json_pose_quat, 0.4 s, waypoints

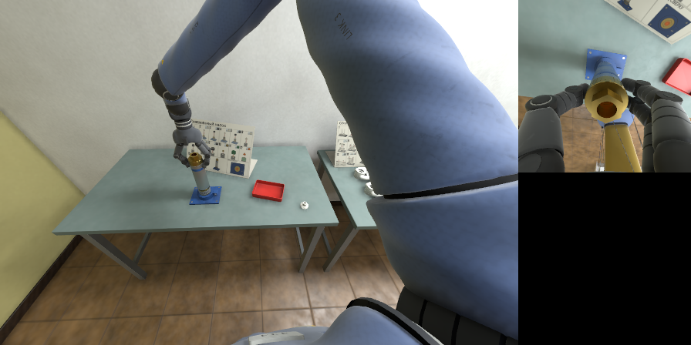R 808 79 225, 0 0 -100, -15 -99 0, 48, tips 0 -35 176, 15 36 178, -15 36 178. Base. Head -16 41. Camera 139 -25 707, 72 -21 -66, -28 -96 0
{"arm": {"position": [0.808, 0.079, 0.225], "rotation": [0.000, 0.997, -0.075, 0.001], "gripper": 0.048, "thumb": [0.000, -0.035, 0.176], "index": [0.015, 0.036, 0.178], "middle": [-0.015, 0.036, 0.178]}, "base": [0.000, 0.000, 0.000], "head": [-0.281, 0.716]}

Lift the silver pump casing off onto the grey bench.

{"arm": {"position": [0.806, 0.078, 0.226], "rotation": [0.002, 0.944, 0.330, -0.002], "gripper": 0.034, "thumb": [0.000, -0.002, 0.163], "index": [0.015, 0.010, 0.171], "middle": [-0.015, 0.007, 0.169]}, "head": [-0.278, 0.717]}
